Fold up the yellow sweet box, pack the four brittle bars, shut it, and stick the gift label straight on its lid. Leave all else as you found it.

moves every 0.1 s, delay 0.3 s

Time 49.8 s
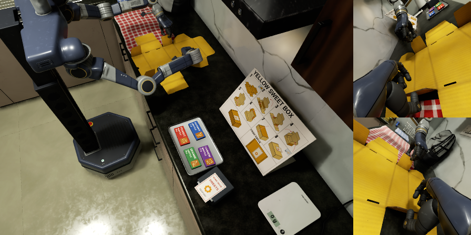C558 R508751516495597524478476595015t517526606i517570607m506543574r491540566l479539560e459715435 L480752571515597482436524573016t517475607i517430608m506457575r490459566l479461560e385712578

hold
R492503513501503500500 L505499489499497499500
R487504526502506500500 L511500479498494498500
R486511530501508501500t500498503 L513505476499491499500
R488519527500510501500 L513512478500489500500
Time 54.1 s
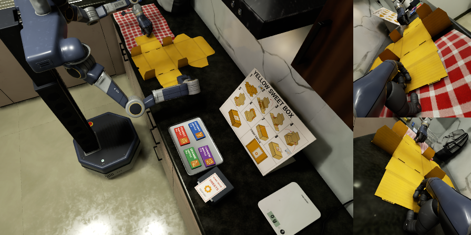C558 R503767474495598518471481594017t516525606i517570607m506543574r491540566l479539560e447726411 L442767592512598485440519578017t517476606i517430608m506457575r490459566l479461560e358723583

R497502504 L501503495
R496502506 L501503494
R495502506t501500501 L501503493
R495502505 L501503493
R495501505 L502502493
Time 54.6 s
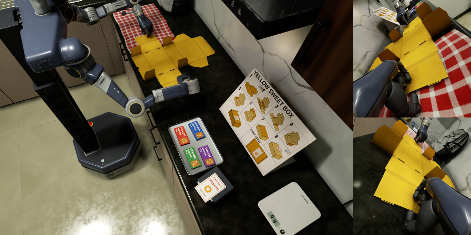C558 R503767475495598518471481594017t517524606i517570607m506543574r491540566l479539560e448726411 L442767591511598486440518578018t517476606i517430608m506457575r490459566l479461560e358723583

R496498505 L501499494
R496495505501500501500 L501495494498501499500t501498500
R496491505502500501500 L501491494497501498500t502497499
R496488505503500501500t502504498 L502488494t502496499
R495486505 L502486492498500499500t502494498
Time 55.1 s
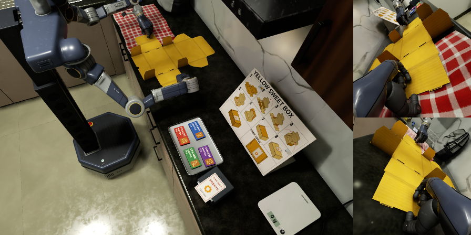C558 R502766476495598518471482594019t516522608i517570607m506543574r491540566l479539560e447727412 L443766590511598486440518578019t516478607i517430608m506457575r490459566l479461560e358724582

R495485507502500500500t502506497 L502485491498500499500t502493497
R495485509502500500500t501507497 L503485490498500499500e501496503
R494486510t501508497 L505486489t502491497
R493487511t501508497 L505487488t502491497
R493488512t501509497 L505488487
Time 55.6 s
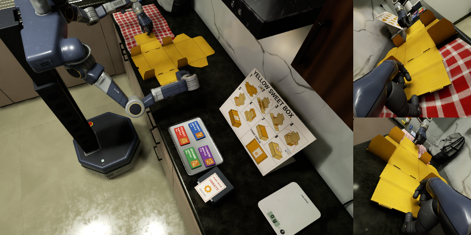C558 R501760477494598520471479593021t517520608i517570607m506543574r491540566l479539560e447727411 L443760588513598483441522578021t516479607i517430608m506457575r490459566l479461560e358723583

R493490513 L506490487t502491497
R493493512t501508498 L505492488
R495496508 L503495492t502493499
R498500502t501506500 L501499498t502496500
R504505492t500500502 L495504508t501499501
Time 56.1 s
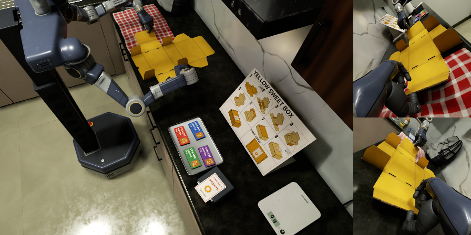C558 R499753482494598521471478593017t517524604i517570607m506543574r491540566l479539560e448726412 L446753584513598482441522578015t517474603i517430608m506457575r490459566l479461560e358721584

R508509481t499495503e502495494 L490509517t500503503
R508514479 L489514519t498506503
R507517483 L490517515
R504516489502498501500t500498500 L493516509499502499500t499504501
R501512495503497501500t500499500 L497513504497503498500
